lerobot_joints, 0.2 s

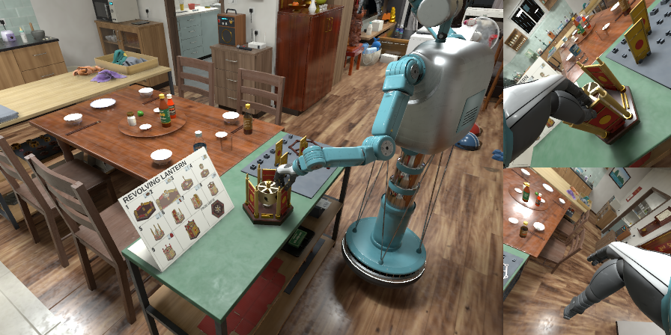R joints 121 21 -60 83 77 -115 57, 460 -109 691, 0 0 -100, 100 0 0, 96, tips 15 -12 123, 21 106 124, 4 106 125. L joints -17 32 75 74 62 -77 -57, 162 707 159, 6 1 -100, -97 -25 -6, 0, tips 16 -41 125, 22 -56 125, 4 -56 125. Torso joints 404. Base. Camera -550 1433 927, 65 -51 -55, -62 -79 0
{"right_j1.pos": 120.8, "right_j2.pos": 20.6, "right_j3.pos": -59.8, "right_j4.pos": 83.4, "right_j5.pos": 76.9, "right_j6.pos": -115.1, "right_j7.pos": 57.4, "right_grip.pos": 100, "right_thumb_x.pos": 15.0, "right_thumb_y.pos": -12.0, "right_thumb_z.pos": 123.1, "right_index_x.pos": 21.2, "right_index_y.pos": 105.6, "right_index_z.pos": 124.3, "right_middle_x.pos": 4.0, "right_middle_y.pos": 106.3, "right_middle_z.pos": 125.3, "left_j1.pos": -16.7, "left_j2.pos": 32.4, "left_j3.pos": 74.8, "left_j4.pos": 74.3, "left_j5.pos": 61.7, "left_j6.pos": -76.7, "left_j7.pos": -57.1, "left_grip.pos": 0, "left_thumb_x.pos": 16.1, "left_thumb_y.pos": -41.0, "left_thumb_z.pos": 124.5, "left_index_x.pos": 21.6, "left_index_y.pos": -56.0, "left_index_z.pos": 125.3, "left_middle_x.pos": 4.0, "left_middle_y.pos": -55.8, "left_middle_z.pos": 124.9, "t1.pos": 403.9, "forward.pos": 0.0, "left.pos": 0.0, "turn_left.pos": 0.0}

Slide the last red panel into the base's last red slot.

{"right_j1.pos": 120.8, "right_j2.pos": 20.6, "right_j3.pos": -59.8, "right_j4.pos": 83.4, "right_j5.pos": 76.9, "right_j6.pos": -115.1, "right_j7.pos": 57.4, "right_grip.pos": 100, "right_thumb_x.pos": 15.0, "right_thumb_y.pos": -12.0, "right_thumb_z.pos": 123.1, "right_index_x.pos": 21.2, "right_index_y.pos": 105.6, "right_index_z.pos": 124.3, "right_middle_x.pos": 4.0, "right_middle_y.pos": 106.3, "right_middle_z.pos": 125.3, "left_j1.pos": -16.7, "left_j2.pos": 32.4, "left_j3.pos": 74.8, "left_j4.pos": 74.3, "left_j5.pos": 61.7, "left_j6.pos": -76.7, "left_j7.pos": -57.1, "left_grip.pos": 0, "left_thumb_x.pos": 16.1, "left_thumb_y.pos": -36.0, "left_thumb_z.pos": 124.5, "left_index_x.pos": 21.6, "left_index_y.pos": -60.0, "left_index_z.pos": 125.3, "left_middle_x.pos": 3.9, "left_middle_y.pos": -59.8, "left_middle_z.pos": 124.9, "t1.pos": 403.8, "forward.pos": -0.1, "left.pos": 0.2, "turn_left.pos": 0.0}
